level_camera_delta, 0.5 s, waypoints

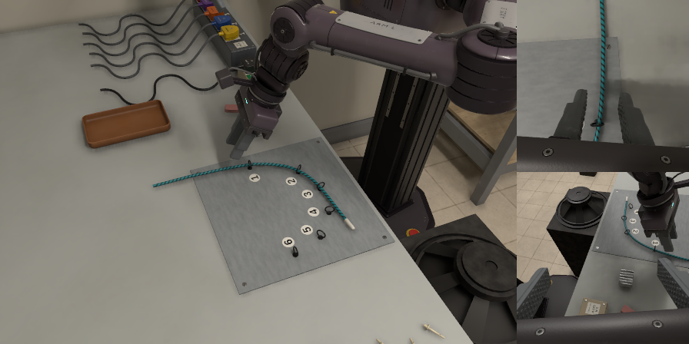R -20 429 894, 53 58 -61, -77 3 -64, 110. L -33 624 661, -41 91 -9, -21 0 98, 32. Camera 1493, 2 73 69, 100 -2 0

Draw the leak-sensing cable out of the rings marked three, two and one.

R501499500500500500500 L500504500500500500500
